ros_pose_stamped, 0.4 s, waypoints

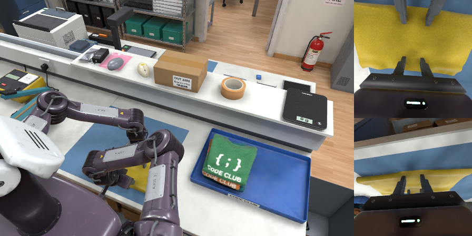R 404 106 17, 47 -3 -88, 6 100 0, 38. L 502 101 15, -7 1 -100, 7 100 0, 38. Base. Camera -15 -320 975, 64 28 -72, 40 -92 -1
right_pose: {position: {x: 0.4036, y: 0.1064, z: 0.0170}, orientation: {x: 0.031, y: 0.969, z: -0.009, w: 0.244}}
right_gripper: {position: 0.0380}
left_pose: {position: {x: 0.5022, y: 0.1008, z: 0.0150}, orientation: {x: -0.037, y: -0.999, z: -0.001, w: 0.035}}
left_gripper: {position: 0.0380}
base: {forward: 0.0000, left: 0.0000, turn_left: 0.000}

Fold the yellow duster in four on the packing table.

right_pose: {position: {x: 0.4038, y: 0.1066, z: 0.0144}, orientation: {x: 0.031, y: 0.970, z: -0.008, w: 0.240}}
right_gripper: {position: 0.0340}
left_pose: {position: {x: 0.5016, y: 0.1012, z: 0.0114}, orientation: {x: -0.037, y: -0.999, z: -0.002, w: 0.037}}
left_gripper: {position: 0.0340}
base: {forward: 0.0000, left: -0.0005, turn_left: 0.000}
